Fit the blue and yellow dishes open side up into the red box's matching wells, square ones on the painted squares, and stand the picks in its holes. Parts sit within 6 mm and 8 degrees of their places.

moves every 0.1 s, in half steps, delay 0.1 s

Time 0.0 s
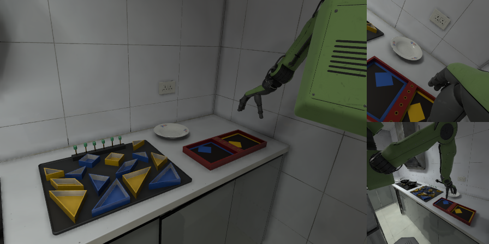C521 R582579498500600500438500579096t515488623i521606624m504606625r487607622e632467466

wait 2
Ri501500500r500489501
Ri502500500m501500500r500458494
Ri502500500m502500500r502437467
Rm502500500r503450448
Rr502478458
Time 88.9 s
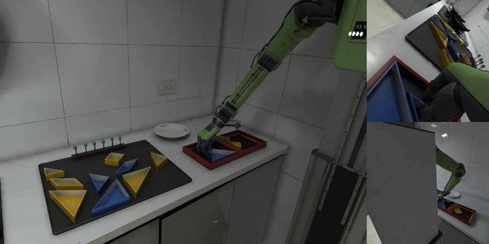C521 R533628490491599514416500445000t515540625i524553625m506555625r490543556e596520506

hold
hold
hold
Rt501506498i499497499m500497499
Rt499500500i500499500m500499500
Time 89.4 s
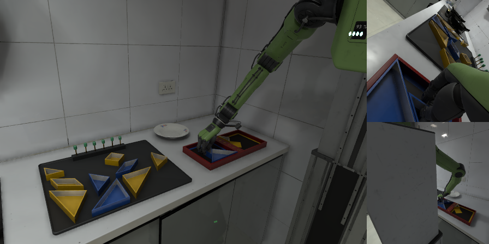C521 R534628490491599514416500445000t515540625i524553625m506555625r490543556e597520505

Rt500498500i500501500m500502500
Rt500497500i500503500m500503500
Rt500497500i500504500m500504500
Rt500495500i500506500m500505500r500499502
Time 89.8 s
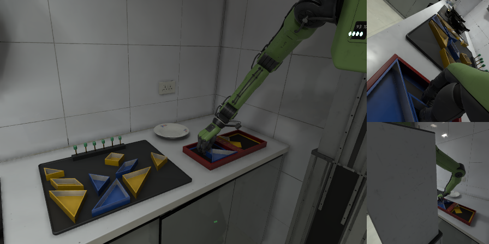C521 R534628490491599514416500445003t515538625i524555626m507557625r490543556e597520505

Rm500503500r500499505
Rr500499506
Rr500499506
Rr500499505
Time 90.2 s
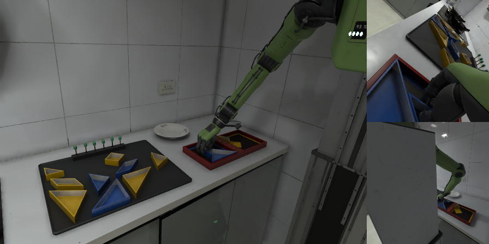C521 R534628490491599514416500445013t515533625i524560626m507561625r490542560e597520505

Rr500499504
hold
R499496498
R499486498501500497500
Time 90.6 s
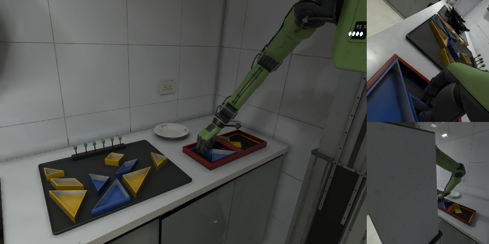C521 R534628490491599514416500445013t515533625i524561626m507561625r490540566e597520505

R497474499502500495500
R497462499502500490500
R495456503503504487500
R491460513504512485500
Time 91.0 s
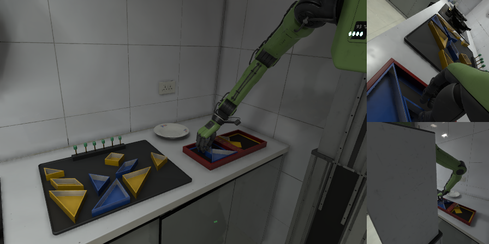C521 R533622490496599515416505446013t515533625i524561626m507561625r490540566e591511510

R486472530501526488500
R482488549497540490500
R483498564495552494500
R483502573494558496500
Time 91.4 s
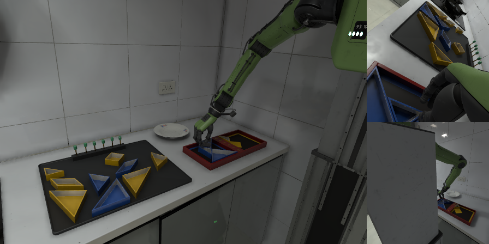C521 R531618498508599514407512465013t515533625i524561626m507561625r490540566e585505513

R484500575493560499500
R486498574494560501500
R489496568495556503500
R492494560494550505500
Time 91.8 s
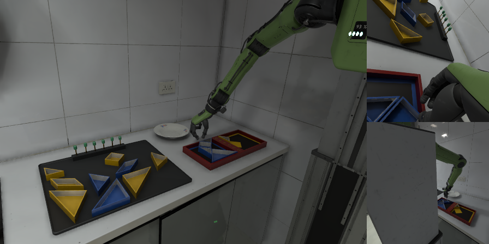C521 R528618511512599506401512501013t515533625i524561626m507561625r490540566e584504513

R495494552496542504500
R496496540497532504500
R497498526499520503500
R498498510499510503500
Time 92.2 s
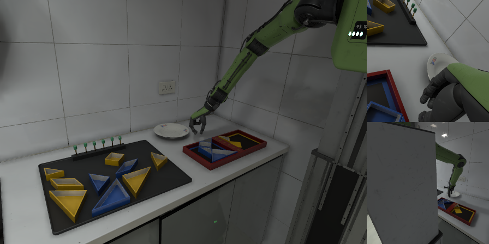C521 R527616522510599498405510531013t515533625i524561626m507561625r490540566e583504513

hold
R500500500500500500500
R502500499
B502500504
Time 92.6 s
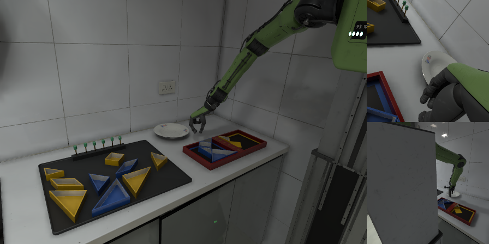C521 R527616524509600497407509535013t515533625i524561626m507561625r490540566e583504513

B508500514
B513500522
B511500517
B507500505
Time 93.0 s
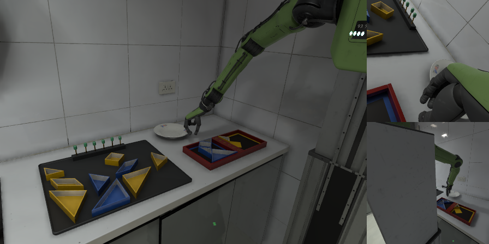C521 R517616515509600498405510530013t515533625i524561626m507561625r490540566e575504507

B510500501
B520500504
B533500506
B544500506
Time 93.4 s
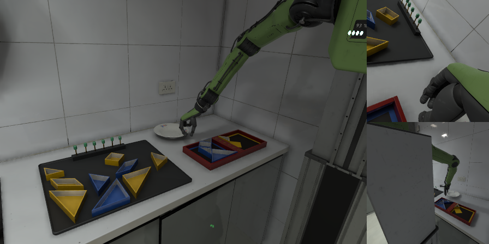C521 R512616511509600498405509528013t515533625i524561626m507561625r490540566e570504504

B553500507
B560500509
B565500510
B568499512
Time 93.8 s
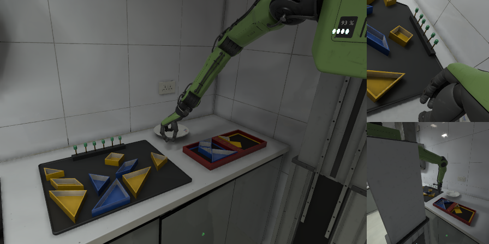C521 R489616492509600498404510525013t515533625i524561626m507561625r490540566e549504490

B568499513
B566500515
B562500516
B556499513
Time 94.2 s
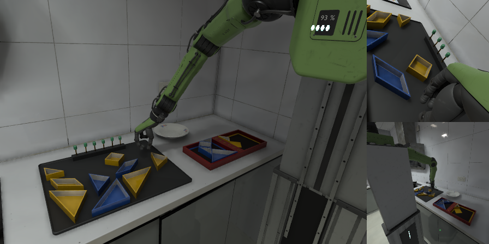C521 R462616469510600499403510521013t515533625i524561626m507561625r490540566e524504470

B547499511
B537499511
B526499510
B515499506
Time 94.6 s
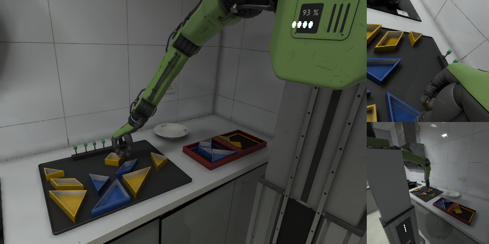C521 R445616453510600499402510518013t515533625i524561626m507561625r490540566e503504453

hold
hold
hold
hold
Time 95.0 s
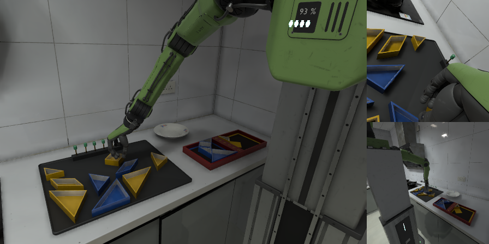C521 R444616452509600499402509517013t515533625i524561626m507561625r490540566e501504451

hold
hold
hold
hold
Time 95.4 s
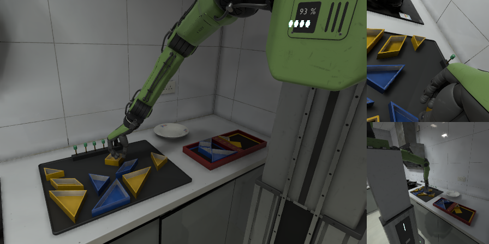C521 R443616451510600499402510517013t515533625i524561626m507561625r490540566e501504451

R506516508499500503500 B500500500
R509534513500502504500
R509540509500502504500
R504536503500500504500
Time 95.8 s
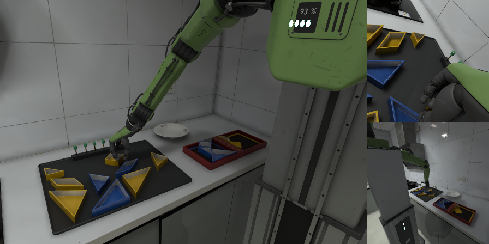C521 R445621453508600499402508518013t515533625i524561626m507561625r490540566e504508450

R500534500500500504500
R500532500500500504500
R499526498
R500518500501500502500
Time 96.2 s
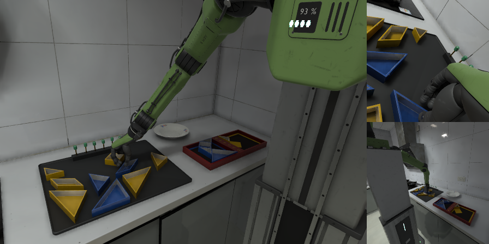C521 R445628453505600499402505518013t515533625i524561626m507561625r490540566e508518446

R500510500
hold
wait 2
Rt500506500i500494500m500496501
hold
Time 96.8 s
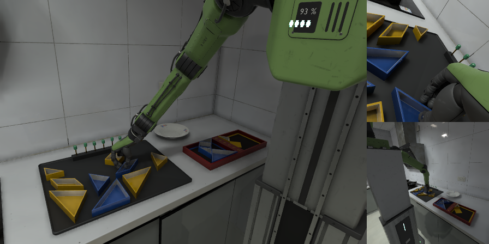C521 R445629453504600499402504518013t515533625i524561626m507561625r490540566e509521444

Rt500506500i499494500m500495500
Rt500506499i499494499m500494499
Rt500501499m500494499
Rt501506498i499497499m499498499
